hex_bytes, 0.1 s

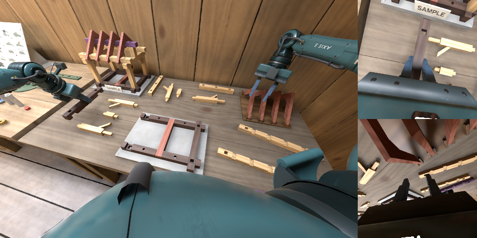R 347 321 423, -26 91 -32, 77 0 -64, 44. L -445 363 451, 10 88 46, 97 2 -25, 23. Base. Head -15 48. Camera 442, 0 74 67, 100 0 0

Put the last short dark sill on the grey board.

80080080080080080099B7F69157868197FE809FFF800800800800800
